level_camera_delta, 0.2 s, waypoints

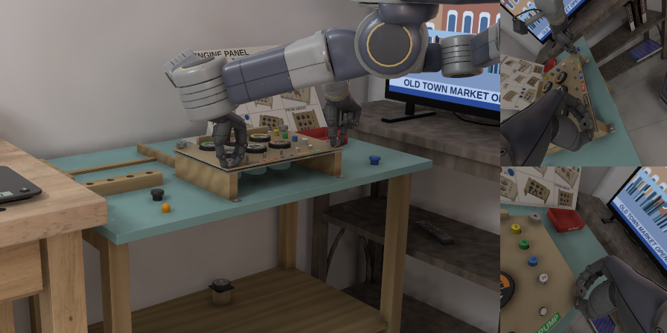R 215 409 1685, -1 100 0, 42 0 91, 17, tips 15 29 124, 25 61 126, 6 60 125, -10 43 56, -22 41 51. L -42 411 1492, 0 100 0, -68 0 -73, 17, tips 16 -30 124, 24 -61 125, 6 -63 126, -10 -43 56, -22 -42 51. Base. Camera 500, 0 27 96, 100 -1 0

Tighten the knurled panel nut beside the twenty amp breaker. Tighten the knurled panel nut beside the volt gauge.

R499500499500550499485t503514496i498488496m500494498r500499500l500500500 L499499500500550500485t499485495i498509497m500508497r500501501l501501501 B500500500
